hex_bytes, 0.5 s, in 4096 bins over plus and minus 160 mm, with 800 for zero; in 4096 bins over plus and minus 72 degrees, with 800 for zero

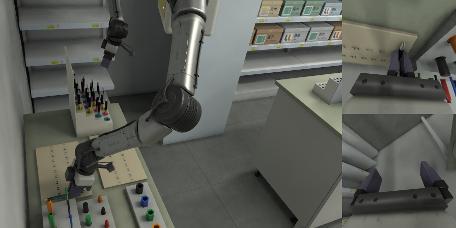R -230 728 1389, -31 95 0, -1 0 -100, 94. L -217 844 670, -32 94 -13, 39 0 -92, 8. Base. Camera 871, 7 59 80, 99 -12 0

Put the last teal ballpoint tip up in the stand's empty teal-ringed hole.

8008008008008008000007C27C36CF7FA7F0867FFB800800800
